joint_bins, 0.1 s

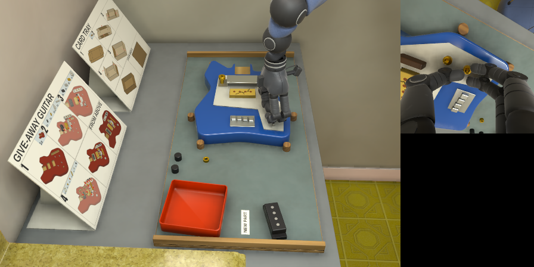R joints 120 44 -120 117 -73 16 33, 681 -252 60, -1 1 -100, -60 80 1, 6, tips 0 -17 158, 15 15 160, -15 9 159. Torso joints 546. Base. Camera 490 762 911, 29 -68 -67, -93 -35 -5

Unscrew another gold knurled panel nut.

129 127 127 128 129 128 96 0 128 128 128 128 128 128 128 128 128 128 128 128 128
